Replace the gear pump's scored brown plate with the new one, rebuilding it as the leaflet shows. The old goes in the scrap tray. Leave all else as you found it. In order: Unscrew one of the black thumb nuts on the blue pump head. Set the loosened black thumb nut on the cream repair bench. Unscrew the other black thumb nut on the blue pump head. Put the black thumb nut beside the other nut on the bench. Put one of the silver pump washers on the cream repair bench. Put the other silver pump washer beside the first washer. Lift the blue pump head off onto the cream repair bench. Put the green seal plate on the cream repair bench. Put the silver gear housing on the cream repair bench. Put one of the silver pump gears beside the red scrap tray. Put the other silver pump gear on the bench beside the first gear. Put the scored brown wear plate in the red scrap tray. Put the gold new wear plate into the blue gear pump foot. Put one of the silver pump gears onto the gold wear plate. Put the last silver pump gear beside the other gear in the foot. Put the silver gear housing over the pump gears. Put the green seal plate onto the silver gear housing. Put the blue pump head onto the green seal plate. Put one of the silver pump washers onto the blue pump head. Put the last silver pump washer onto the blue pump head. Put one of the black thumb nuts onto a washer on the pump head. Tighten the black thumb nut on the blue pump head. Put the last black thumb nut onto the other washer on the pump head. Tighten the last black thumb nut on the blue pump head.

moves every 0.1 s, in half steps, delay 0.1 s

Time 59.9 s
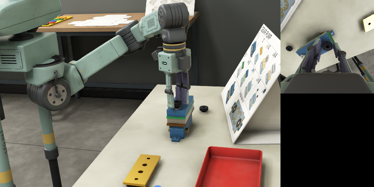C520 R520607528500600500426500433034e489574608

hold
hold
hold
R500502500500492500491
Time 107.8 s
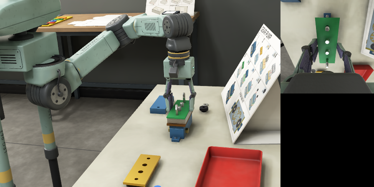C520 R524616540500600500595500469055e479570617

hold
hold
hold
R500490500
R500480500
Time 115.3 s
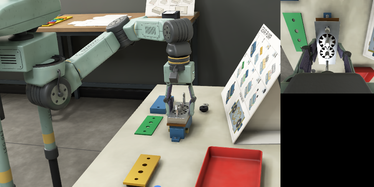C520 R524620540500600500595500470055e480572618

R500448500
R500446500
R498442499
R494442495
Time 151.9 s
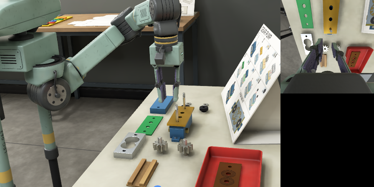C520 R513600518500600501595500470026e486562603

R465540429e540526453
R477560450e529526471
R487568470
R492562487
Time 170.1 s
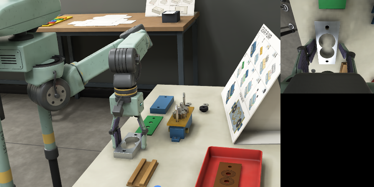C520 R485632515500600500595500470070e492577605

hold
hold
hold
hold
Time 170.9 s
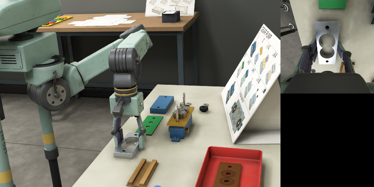C520 R485632515500600500595500470056e492577605

hold
R500478500
R500454500
R500426500
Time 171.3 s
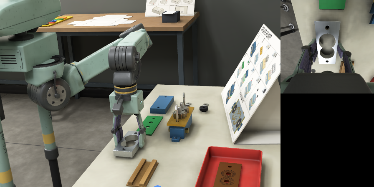C520 R485630515500600500595500470055e492577605

R500406500
R506394505
R519396512
R543416527
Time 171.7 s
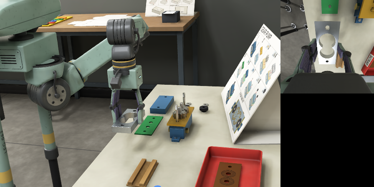C520 R485610515500600499595500470055e489570604

R566442542
R582468554
R590488560
R593498559e476500532
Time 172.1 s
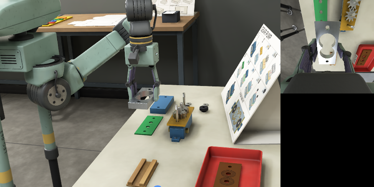C520 R502599526499600499595500470055e486571609

R593502559e474492528
R590502560e484502521
R582508554e496516515
R557522537e492504511
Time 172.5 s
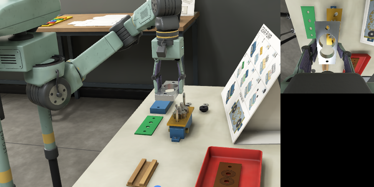C520 R520600538499600499595501470055e483572614

R530532520e484490511
R511524508e487488508
hold
hold
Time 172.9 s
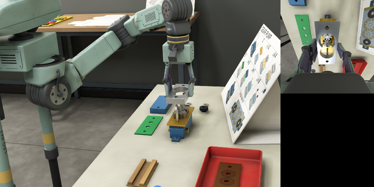C520 R524604540500600500595500470055e481570615

hold
R501500498
R501504498
R500506500
R498508499
R500508500
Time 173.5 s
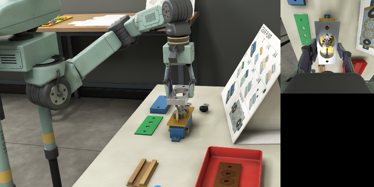C520 R524605540500600500595500470055e481571615

R500510500
R500510500
R500510500
R500508500
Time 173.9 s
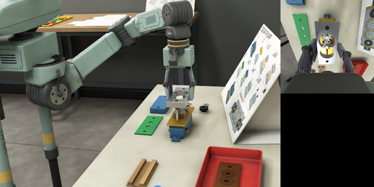C520 R524608540500600500595500470055e482572616

R500508500
R500508500
R500510500
R500510500
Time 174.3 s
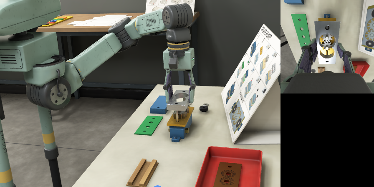C520 R524610540500600500595500470055e482573616

R499510502
R499510502
R500510500
R500508500
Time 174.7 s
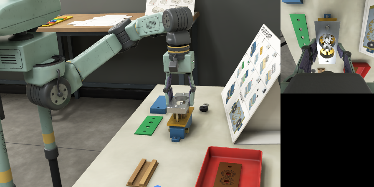C520 R524612540500600500595500470055e482574617

R498508499
R500506500
hold
R500500500
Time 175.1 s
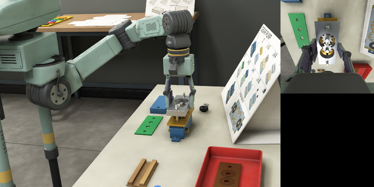C520 R524614540500600500595500470055e482575617

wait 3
R500502500
R500504500
R500508500
R499508502
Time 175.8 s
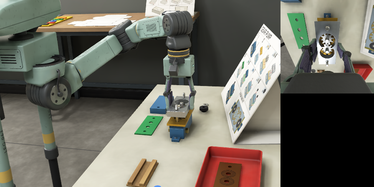C520 R524615540500600500595500470055e482575617

R497510500
R498510499
R500510500
R500508500
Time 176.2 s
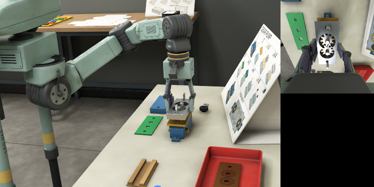C520 R524617540500600500595500470055e482576618

R500508500
R500508500
R500508500
R500506500
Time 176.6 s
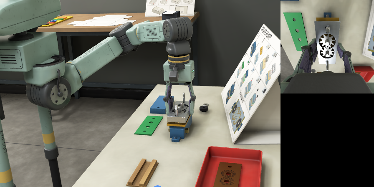C520 R524619540500600500595500470055e482577618

hold
hold
R500498500
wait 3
R500500500500500500510
hold
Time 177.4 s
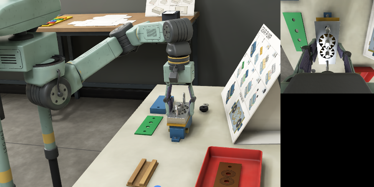C520 R524620540500600500595500470055e482577618

hold
hold
R500492500
R500472500
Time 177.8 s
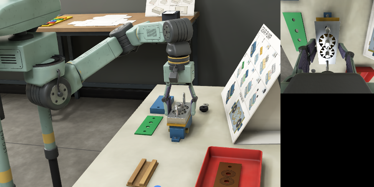C520 R524620540500600500595500470066e482577618

R500446500
R497416500
R481408508
R447434525
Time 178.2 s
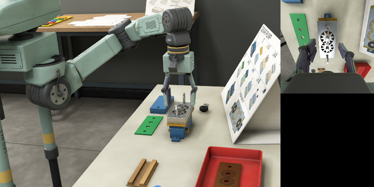C520 R524609540500600500595500470066e482573616

R417470541
R401502549
R409530545
R432560531
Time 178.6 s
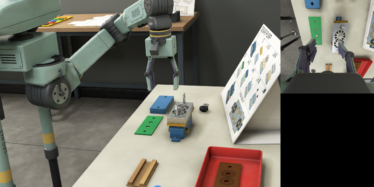C520 R510601547501600500595499470066e472570624

R458580519e464528535
R480592510e467510525
R492586504e480510517
R497570500
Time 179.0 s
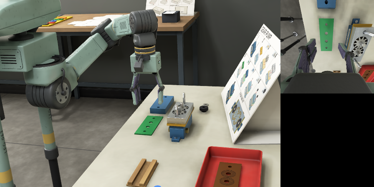C520 R500616552500600500595500470066e463575632

R498550499
R500524500
hold
hold
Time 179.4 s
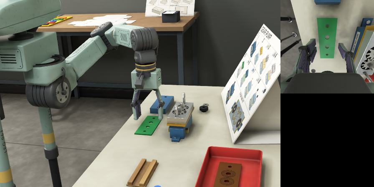C520 R499627552500600500595500470066e463579634

R500512500
R500524500
R499530502
R499528502
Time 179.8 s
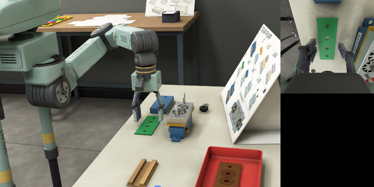C520 R499630552500600500595500470066e463581634

R500516500
hold
hold
R500500500500500500480
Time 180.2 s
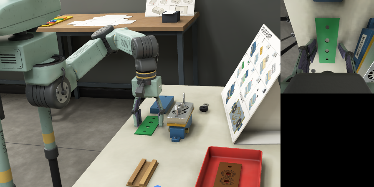C520 R499633552500600500595500470066e463581635

hold
hold
hold
hold
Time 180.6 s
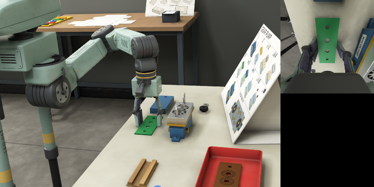C520 R499633552500600500595500470055e463581635

hold
hold
hold
hold
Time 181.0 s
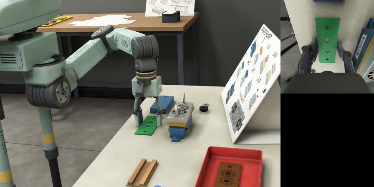C520 R499633552500600500595500470055e463581635

hold
R500478500
R500452500
R500422500
R503400500
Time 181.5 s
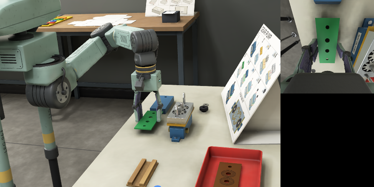C520 R499627552500600500595500470055e463579634

R512390494
R527394487
R555418473
R581448461
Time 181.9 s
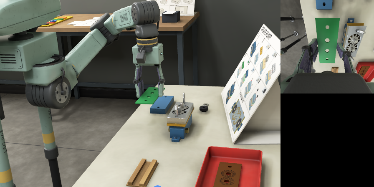C520 R503605550500600500595500470055e464570630

R596478454e559474437
R595500456
R567522470
R538534483
